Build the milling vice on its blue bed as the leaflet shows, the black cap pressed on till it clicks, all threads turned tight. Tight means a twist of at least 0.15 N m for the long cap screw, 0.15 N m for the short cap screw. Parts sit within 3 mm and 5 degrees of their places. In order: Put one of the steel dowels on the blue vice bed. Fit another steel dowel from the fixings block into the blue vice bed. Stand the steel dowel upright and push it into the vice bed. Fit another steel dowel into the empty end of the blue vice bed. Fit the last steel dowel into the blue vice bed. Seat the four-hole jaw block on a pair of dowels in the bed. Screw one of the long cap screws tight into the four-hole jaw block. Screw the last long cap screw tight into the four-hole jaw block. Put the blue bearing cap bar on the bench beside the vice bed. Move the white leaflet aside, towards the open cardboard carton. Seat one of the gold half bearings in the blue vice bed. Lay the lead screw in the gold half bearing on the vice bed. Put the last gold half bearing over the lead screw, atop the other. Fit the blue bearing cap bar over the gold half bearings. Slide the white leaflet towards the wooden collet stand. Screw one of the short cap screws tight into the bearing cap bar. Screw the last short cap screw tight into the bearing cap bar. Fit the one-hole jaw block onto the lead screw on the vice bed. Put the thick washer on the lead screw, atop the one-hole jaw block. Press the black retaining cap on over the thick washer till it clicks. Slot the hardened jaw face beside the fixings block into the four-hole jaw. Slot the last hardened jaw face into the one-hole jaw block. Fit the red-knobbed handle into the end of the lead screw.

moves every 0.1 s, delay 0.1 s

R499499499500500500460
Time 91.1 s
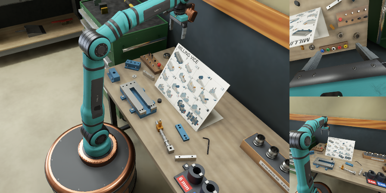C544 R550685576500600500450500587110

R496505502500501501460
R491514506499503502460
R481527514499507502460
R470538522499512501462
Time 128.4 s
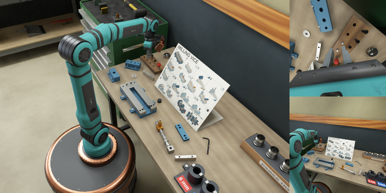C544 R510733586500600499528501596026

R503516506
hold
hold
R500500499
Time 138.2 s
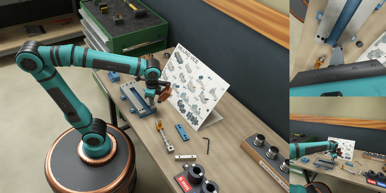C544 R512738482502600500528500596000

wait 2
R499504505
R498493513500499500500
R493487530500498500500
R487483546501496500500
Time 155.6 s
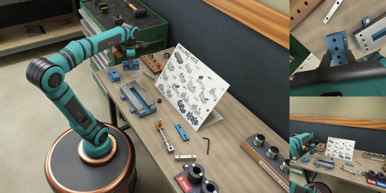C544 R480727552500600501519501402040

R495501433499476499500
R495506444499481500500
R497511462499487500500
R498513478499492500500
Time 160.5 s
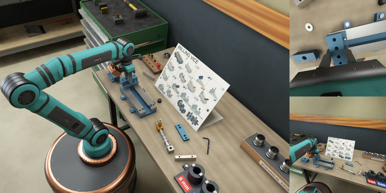C544 R478735527506600502550499413040

R499502500
R499507500
R499509500
R499506500
R499501500501501501500
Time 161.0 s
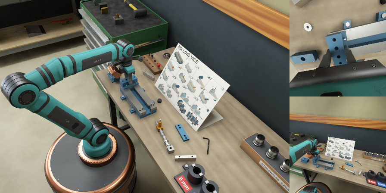C544 R478737527506600502550498413040

R499498500
hold
hold
R500500500499500500510
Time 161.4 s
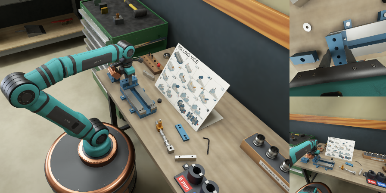C544 R478738527505600503549500413040

hold
hold
hold
hold
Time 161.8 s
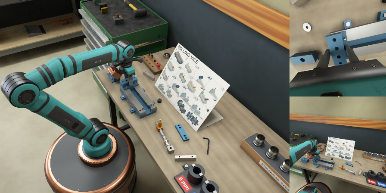C544 R478738527505600502549499413050

hold
R499490500
R500481501
R502473507
R506472516
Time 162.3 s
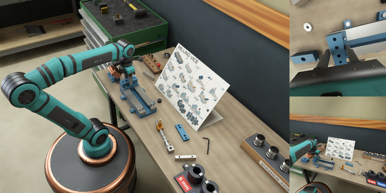C544 R478736527505600502549499413050

R512476533
R519482549500500501500
R523488562
R525493568
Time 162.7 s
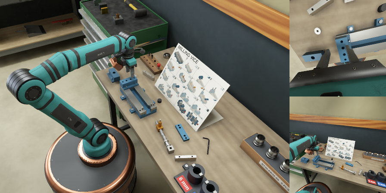C544 R482728535505600502549499413050

R526495571500500501500
R526497571500500501478
R526499572500500502500
R526500572
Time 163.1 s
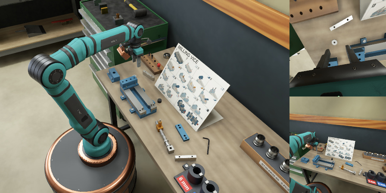C544 R491726558504600501549499413050

R526501572500500501500
R526501571500500501500
R526503571
R526506570500500501500
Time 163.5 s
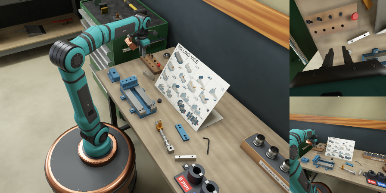C544 R500726582502600500549499413028

R524511565
R521515557500500501500
R515519540
R508520523
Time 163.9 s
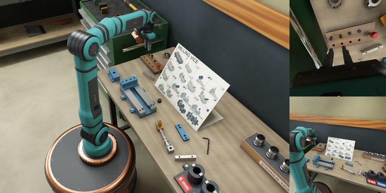C544 R509729605501600499549499413028

R503514509
R501507502
R500501499501500500500
hold
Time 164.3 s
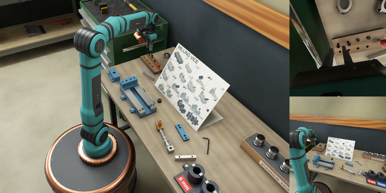C544 R511735611500600499549499413028

hold
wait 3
R500498498
hold
hold
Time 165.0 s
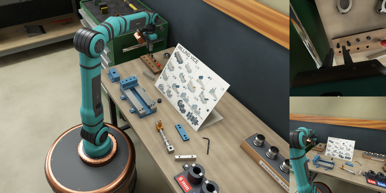C544 R511735611500600500549500413028

hold
R499505498
R499512498
R499517498
R500518498
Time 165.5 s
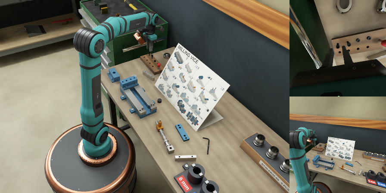C544 R511737610500600500549500413028

R500514498
R500508498
R500503499
R499500499
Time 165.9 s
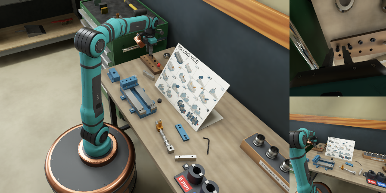C544 R511742610500600500549500413028

hold
R499499499500500500472
hold
hold
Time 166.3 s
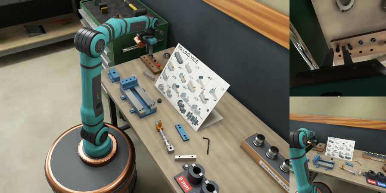C544 R511742610500600500549500413018

hold
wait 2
R500487499
R500474498
R498454493500501500500
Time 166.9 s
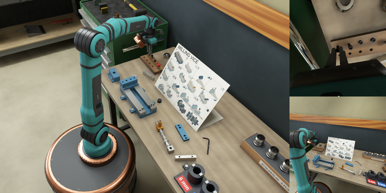C544 R511741610500600500549500413012

R496442485500503500500
R491438468500505500500
R486444452500507500500
R481455436500508500500
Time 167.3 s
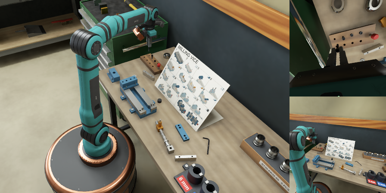C544 R509723604500600500546500411012

R478466427500508500500
R477477422500509500500
R476484420499509500500
R476489419499510500500
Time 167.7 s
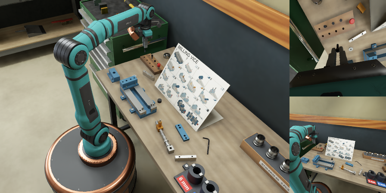C544 R502712581500600500537500407012

R476493419499509500500
R476497419500509500500
R476501419499509500500
R476506423499508500500
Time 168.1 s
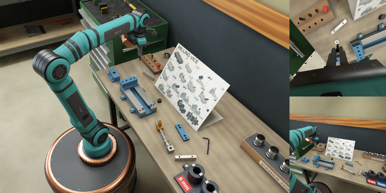C544 R494710554500600501527501404012

R479511431499507500500
R484517450499505500500
R490520469499504500500
R496516486
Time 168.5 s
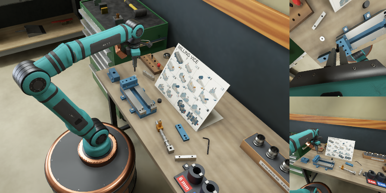C544 R487714533500600500520500402012

R499509495
hold
hold
hold
hold
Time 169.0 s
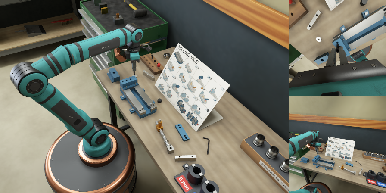C544 R487718531500600499518499402012

hold
R499500500
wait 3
R499504500
R499508500
R499511500
R500512500
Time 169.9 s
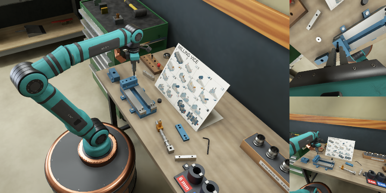C544 R487719531500600499518500402012

R500511500
R500510500
R499511499
R499512499
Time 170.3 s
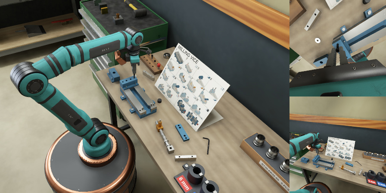C544 R487723531500600499518500402012

R499514499
R500514500
R500514500
R499514500
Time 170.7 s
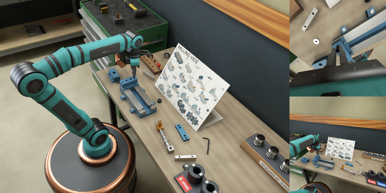C544 R487728531500600499518500402012

R499511500
R499509500
hold
hold
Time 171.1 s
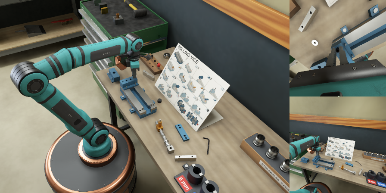C544 R487732531500600499518499402012

hold
R500501500500503500500
R499501500500510500500
R499501500500529500500
R499501500500549500500
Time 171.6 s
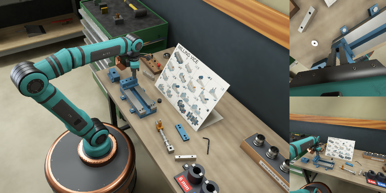C544 R487732531500600499515499401012

R499501500500563500500
R499501500500569500500
R499501500500571500500
R499501500500572500500
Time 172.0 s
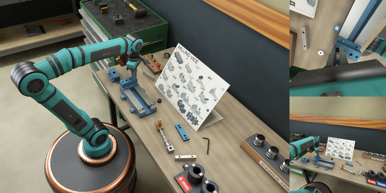C544 R487732531500600499455499411012

R499501500500572500500
R499501500500572500500
R499501500500572500500
R499501500500572500500
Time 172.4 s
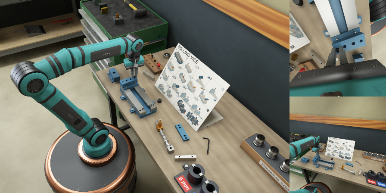C544 R487732531499600500404499472012

R499501500500572500500
R499501500500572500500
R499501500500572500500
R499500500500572500500
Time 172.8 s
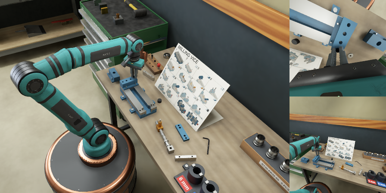C544 R487732531499600501414499552012

R499500500500572500500
R499500500500572500500
R499500500500572500500
R499500500500572500500
